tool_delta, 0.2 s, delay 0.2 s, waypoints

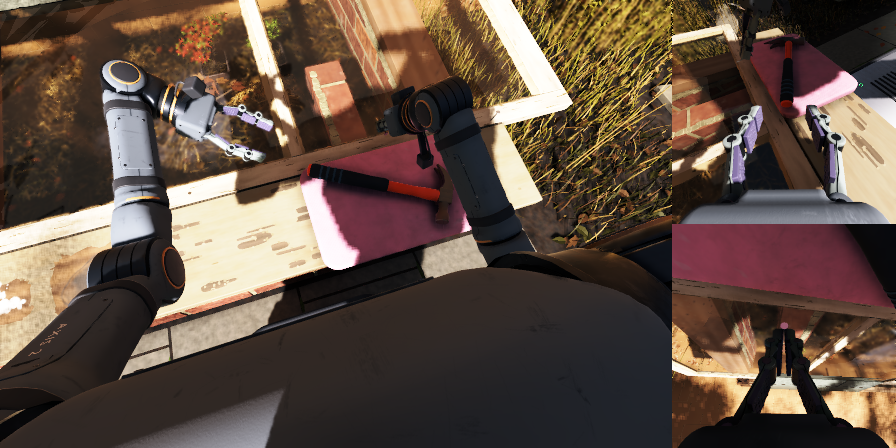R 107 528 474, -24 80 55, -91 2 -42, 2. L -150 484 397, 87 50 -6, -15 14 -98, 59. Camera 1019, 0 91 40, 100 0 0

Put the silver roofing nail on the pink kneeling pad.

R588472478507501513498 L500500501500500500499
